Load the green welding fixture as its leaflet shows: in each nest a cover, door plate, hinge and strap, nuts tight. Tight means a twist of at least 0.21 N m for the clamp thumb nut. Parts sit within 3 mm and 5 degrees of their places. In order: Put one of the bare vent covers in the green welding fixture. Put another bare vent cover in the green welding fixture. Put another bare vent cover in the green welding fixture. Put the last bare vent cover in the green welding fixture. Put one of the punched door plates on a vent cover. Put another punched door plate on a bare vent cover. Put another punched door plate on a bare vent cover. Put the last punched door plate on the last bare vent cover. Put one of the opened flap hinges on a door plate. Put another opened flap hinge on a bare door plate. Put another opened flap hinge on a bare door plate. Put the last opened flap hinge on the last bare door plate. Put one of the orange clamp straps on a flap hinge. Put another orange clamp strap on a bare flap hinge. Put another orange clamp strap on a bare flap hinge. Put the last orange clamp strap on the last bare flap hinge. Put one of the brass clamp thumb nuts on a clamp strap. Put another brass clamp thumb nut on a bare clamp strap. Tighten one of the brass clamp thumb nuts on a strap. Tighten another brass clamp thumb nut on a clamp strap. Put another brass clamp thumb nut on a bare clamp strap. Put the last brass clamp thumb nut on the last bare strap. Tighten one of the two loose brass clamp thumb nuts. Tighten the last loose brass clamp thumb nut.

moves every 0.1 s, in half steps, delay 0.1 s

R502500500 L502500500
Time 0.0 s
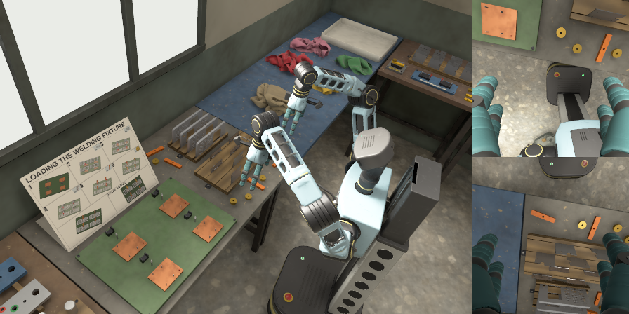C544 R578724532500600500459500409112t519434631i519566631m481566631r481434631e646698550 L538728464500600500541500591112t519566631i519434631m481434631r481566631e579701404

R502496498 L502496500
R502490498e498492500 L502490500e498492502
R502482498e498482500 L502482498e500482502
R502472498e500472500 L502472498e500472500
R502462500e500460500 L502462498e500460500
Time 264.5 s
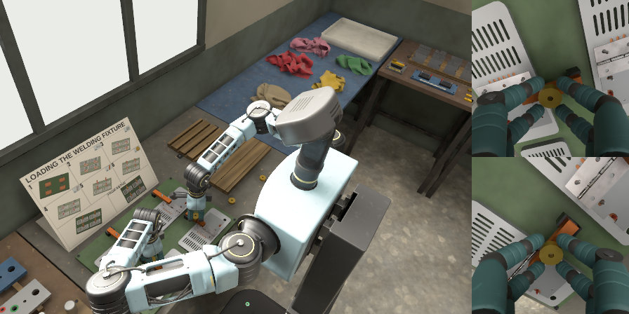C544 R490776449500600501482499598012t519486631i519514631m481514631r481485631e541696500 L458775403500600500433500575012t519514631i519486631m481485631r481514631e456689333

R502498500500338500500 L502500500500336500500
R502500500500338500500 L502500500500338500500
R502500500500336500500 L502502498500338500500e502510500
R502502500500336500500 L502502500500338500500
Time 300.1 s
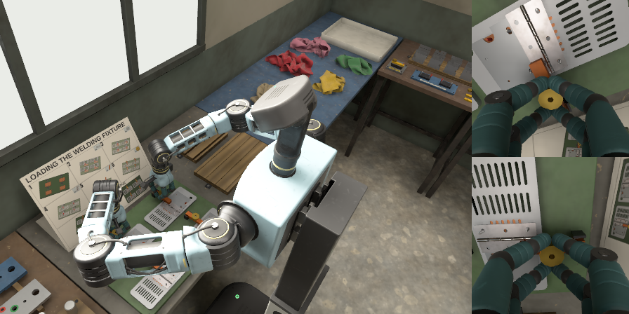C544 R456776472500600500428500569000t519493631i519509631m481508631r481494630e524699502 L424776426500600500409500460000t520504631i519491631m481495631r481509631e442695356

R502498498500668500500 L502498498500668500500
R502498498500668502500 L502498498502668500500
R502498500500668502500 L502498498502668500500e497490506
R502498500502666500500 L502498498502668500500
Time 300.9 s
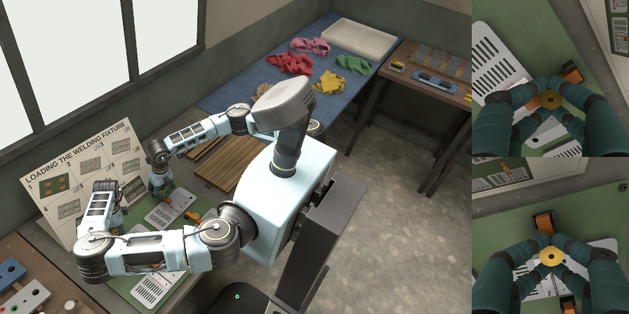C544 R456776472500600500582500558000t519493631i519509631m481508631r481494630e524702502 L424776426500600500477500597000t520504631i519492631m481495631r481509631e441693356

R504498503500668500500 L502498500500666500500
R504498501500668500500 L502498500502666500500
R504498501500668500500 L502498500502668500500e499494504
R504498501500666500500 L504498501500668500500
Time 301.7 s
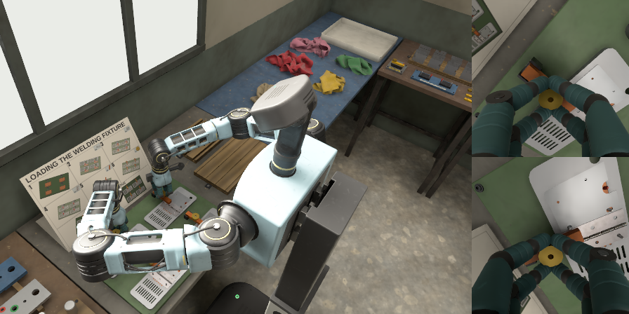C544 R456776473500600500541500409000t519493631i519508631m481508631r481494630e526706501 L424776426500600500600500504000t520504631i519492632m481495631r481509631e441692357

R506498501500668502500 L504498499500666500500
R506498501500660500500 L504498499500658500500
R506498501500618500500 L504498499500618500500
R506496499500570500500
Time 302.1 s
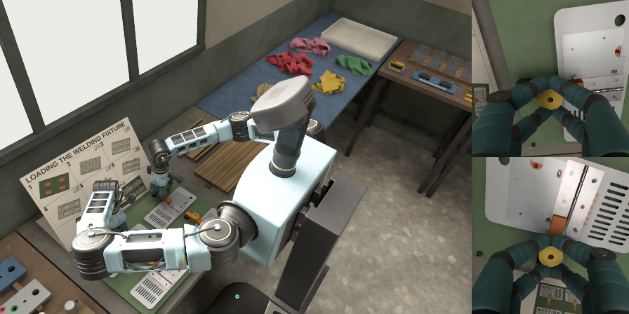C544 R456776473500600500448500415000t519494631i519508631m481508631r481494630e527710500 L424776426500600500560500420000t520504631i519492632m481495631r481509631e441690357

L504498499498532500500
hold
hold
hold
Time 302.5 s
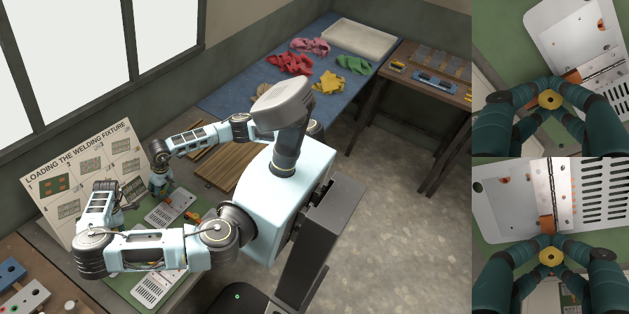C544 R456776473500600500431500427000t519494631i519508631m481508631r481494630e527711500 L424776426500600500541500409000t520504631i519492632m481495631r481509631e441690357

hold
R504498499500496500500i500496499 L504498499500496500500
R504498499500490500500t500500499i500498499m500497499r500500499 L504498499500490500500t499500499i500504498m500501499r500498499
R502498498500478500500t500496500i500503500m500502500r500495500 L504498499500478500500t499506500i500498499m500495500r500502500
R502498498500460500500t500493500i500506500m500506500r500492501 L504498499500462500500t499509500i500495499m500492500r500505500
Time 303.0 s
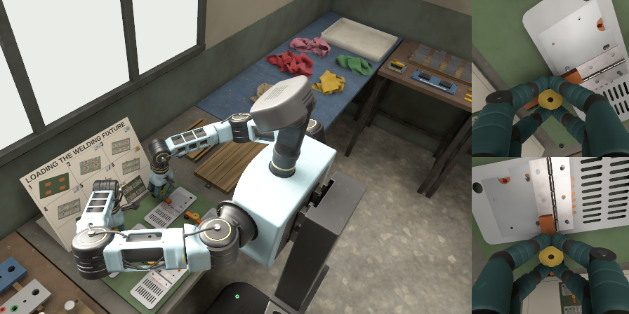C544 R456776473500600500432500427000t519493631i519508631m481508631r481494630e527711500 L424776426500600500542500409000t520505631i519492632m481495631r481509631e441690358

R504496499500424500500t499493500m500506500r500492501 L502496500500426502500t499509500i500494499m500492500r500506500
R504496499500390500500t499495500i500505500m500506500r500494501 L502496500500390502500t500507500i500494500m500492500r500506500
R502494500500362500500i500502500m500503500r500498500 L502496502500362502500t500502500m500494500r500503500
R502494500498348500500m500501500 L502496500500348500500i500499500m500498500r500501500
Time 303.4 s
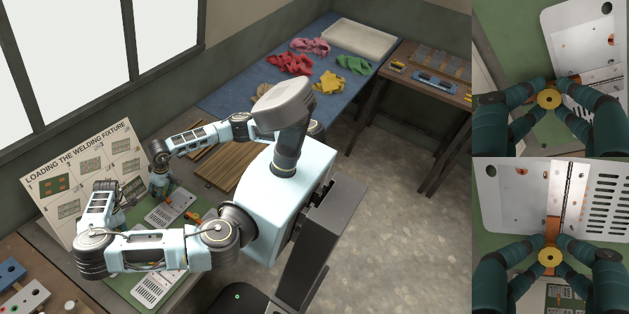C544 R456776472500600501458501409012t518486631i519514631m481514631r481486631e527709500 L424776426500600500568500427012t519514631i519486631m481487631r481514631e441691357

R502496500500340500500 L502494500500342500500m500501500
R502496500500338500500t500501500 L502496498500338500500i500501500e500498502
R502496500500338500500 L502496500500338502500
R502498500500338500500 L502498500500338502500
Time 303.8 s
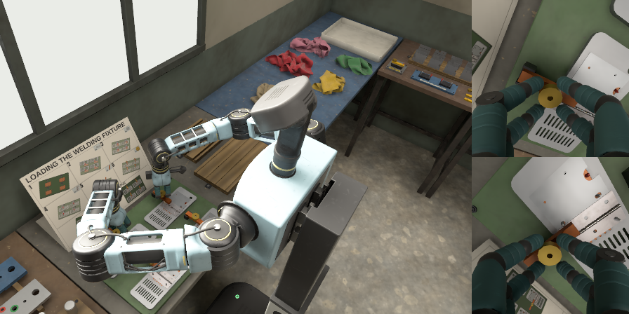C544 R456775473500600500538500407013t518485631i519515631m481515631r481486631e526707501 L424775426501600500600499499013t519514631i519485631m481485631r481515631e441692357

R502498500500338500500 L502498500500338502500
R504498501500338500500 L504498501500338500500
R504498501500338500500 L504498501500336500500
R504498501500336500500 L504498501500336500500
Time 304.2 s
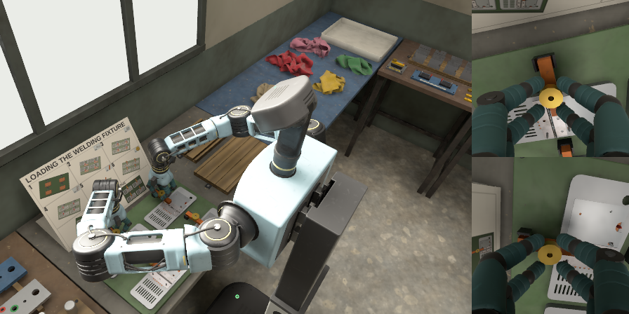C544 R456775473500600500594500467012t518486631i519515631m481515631r481486631e525704502 L424775426500600500566500575012t519514631i519486631m481486631r481515631e441692357

R504500501500336500500 L502498500500336500500
R502498500500338500500 L502498500500338500500
R502498500500338500500 L502498498500338500500e499502504
R502498500500338500500 L504498499498338500500
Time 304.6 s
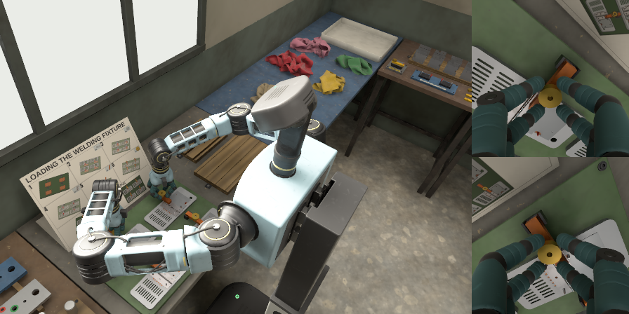C544 R456775473500600500586500550012t518486631i519515631m481515631r481486631e525702502 L424775426501600500486500599012t519514631i519486631m481486631r481515631e441693356

R504500501500338500500 L502498500498338500500
R504498501500338500500 L504498501498338500500
R502498500500336500500 L502498500498338500500
R502498500500336500500 L502498500500336502500
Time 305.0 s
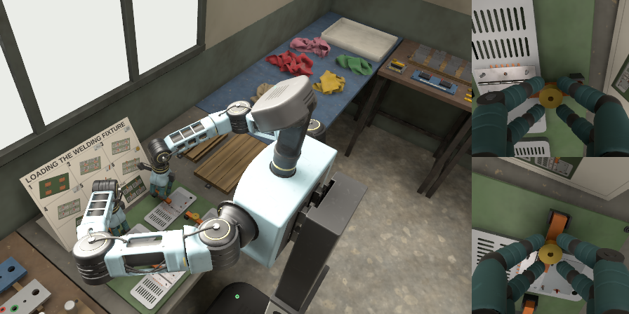C544 R456775473500600501519499598012t518486631i519515631m481515631r481486631e524700502 L424775426501600500416500555012t519514631i519486631m481486631r481515631e441694356

R502500498500336498500 L502500500500336500500
R502500500500338498500 L504500501500336500500
R504500501500338498500 L502502500500338500500e502508502
R504502501500338500500 L502502498500338500500
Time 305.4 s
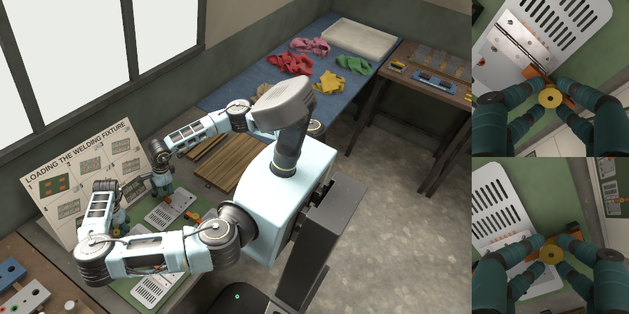C544 R456775472500600501438499578012t518486631i519515631m481515631r481486631e524699502 L424775426500600500404500472012t519514631i519486631m481486631r481515631e442695355

R504502501498338500500 L504502501500338500500
R502502500498346500500 L504502501500344500500
R502502500500384500500 L504500501500384500500
R502500500500430500500 L502500500
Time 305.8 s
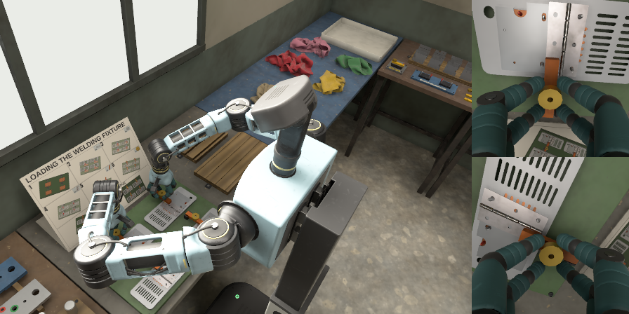C544 R456775473500600500400500505012t518486631i519515631m481515631r481486631e523698502 L424776426500600500457500409012t519514631i519486631m481486631r481515631e442696355

L502500498500470500500
hold
hold
hold
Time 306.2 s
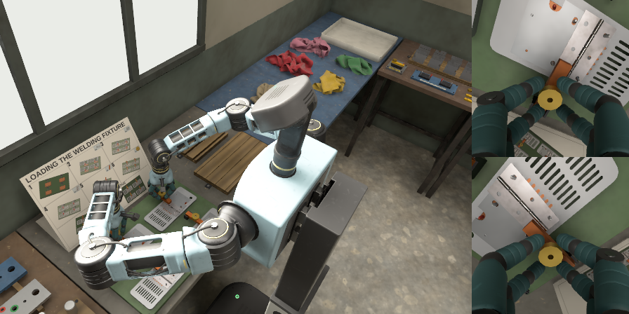C544 R456776473500600500403500475012t518486631i519515631m481515631r481486631e523697502 L424776426500600500486500401012t519514631i519486631m481486631r481515631e442697355

hold
Rt500504500i500496500m500495500r500505500 Lt500495500i500504500m500504500r500496500
hold
Rt500504500i500496500m500495500r500505500 Lt500495500i500504500m500504500
Rt500504500i500496500m500495500r500505500 Lt500495500i500504500m500504500r500496500
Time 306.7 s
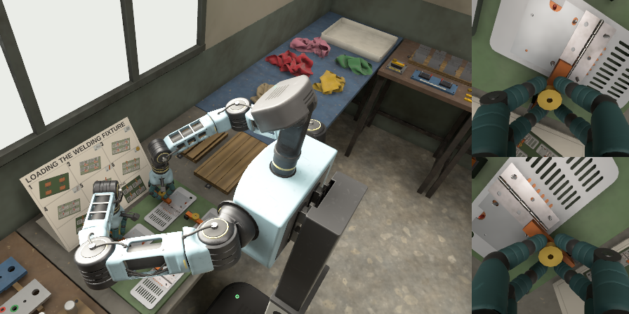C544 R456776473500600500403500475005t518490631i519511631m481511631r481489631e523697502 L424776426500600500486500401004t519510631i519489631m481489631r481512631e442697355

Rt501500500i500496500m500500499r500499500 Lt500495500i500504500m500499500r500496500
Ri500495500m500501500r500499500 L502498500t500501500i500505500m500499500
Rt500499500i500495500 Li500505500r500496500
Rt500502500i500498499m500497499r500504499 Lt500502500r500495500
Rt500505498i500494497m500492497r500509497 Lt500499499i500502499m500501499r500499499
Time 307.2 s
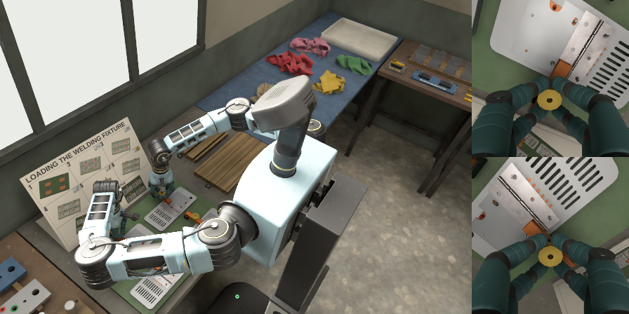C544 R456776473500600500403500475002t519490631i519508631m481512631r481489632e523697502 L424776426500600500486500401000t519509631i519492632m481488631r481509631e442697355

Rt500508497i500490495m500488495r500513495 Lt500495498i500506497m500506498r500495497
Rt500505498i500492496m500490496r500510496 Lt500492497i500511494m500511496r500490495
Lt500491496i500514493m500513495r500487494
R504498499500508500500 L502498500500508500500m500511495r500489495
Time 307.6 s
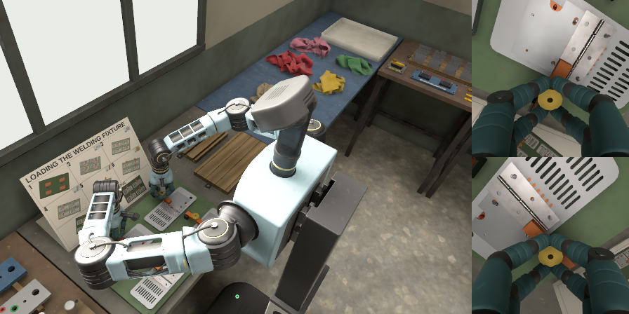C544 R456776473500600500403500475000t519493630i519506630m481508630r481494630e523697502 L424776426500600500486500401000t519507630i519493631m481491630r481507630e442697355

R504498499500550500500t500504498 L502498500500548500500t499495498i500509496m500506497r500493497
R504498501500596500500 L504498501500596500500e496490510
R502498500500636500500i500492496m500492497r500508496 L504498501500636500500
R502498500500656500500t500505498i500491496m500491496r500509496 L502498500500656500500i500510495m500507497r500492496
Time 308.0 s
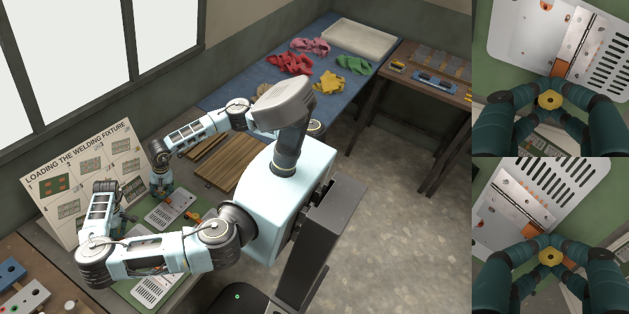C544 R456776473500600500400500494000t519493630i519506630m481508630r481494630e523698502 L424776426500600500468500405000t519506630i519494631m481492630r481506630e442697355

R502498500500664500500t500506498i500490495m500490496r500510495 L502498500500664500500t500494497i500512494m500508496r500491495
R504498501500666500500i500490495m500489495r500511495 L502498500500666500500t500493497i500513494m500510496r500490495
R504498501502666502500 L504498501500668500500
R504498499502666502500t499504498 L504498501500668500500
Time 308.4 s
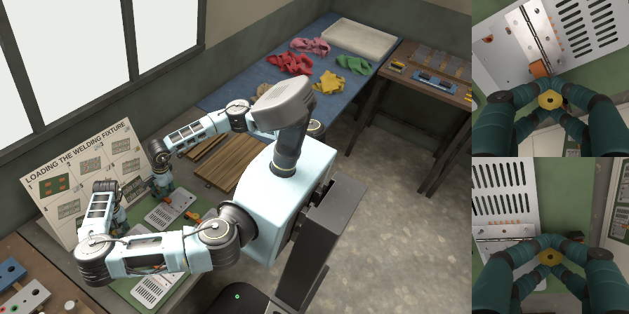C544 R456776473501600500428500570000t519496629i519504629m481507630r481494630e523699502 L424776426501600500409501460000t519506630i519494631m481493630r481506630e442695356

R504498499502668500500m500489495 L504498501502668500500e497488508
R504498499500668500500 L502498498502668500500
R504498499500668500500 L502498500502666500500
R504498501500668502500 L502498498500666502500
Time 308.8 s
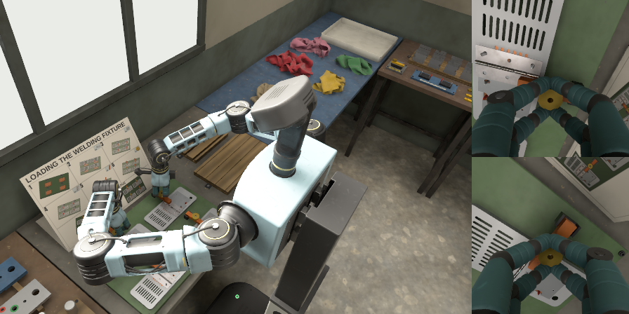C544 R456776473501600500508500600000t519496629i519504629m481507630r481494630e524700502 L424776426501600500411501545000t519506630i519494631m481493630r481506630e441694356

R504498499502668502500 L502498500500668502500
R504498499502668500500 L502498498502668500500
R504498499500666500500 L502498500500668500500
R502498498500666500500 L502498500500668500500
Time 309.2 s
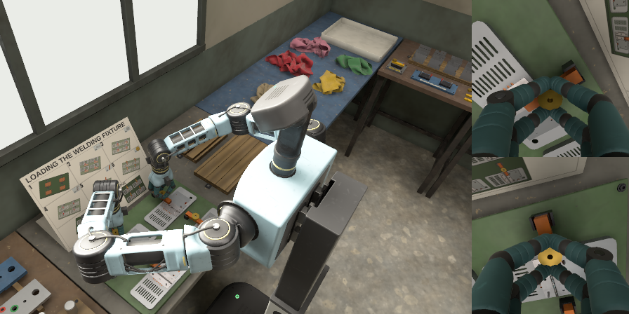C544 R456776473500600500588500548000t519496629i519503629m481505629r481495630e525702502 L424776426500600500489500599000t519506630i519494631m481493630r481506630e441693357

R502498498500666500500 L502498500500668500500
R502498498500668500500 L502498500500668500500e499492504
R502498500500668500500 L502498500500666498500
R502498500502668500500 L502498500502666498500
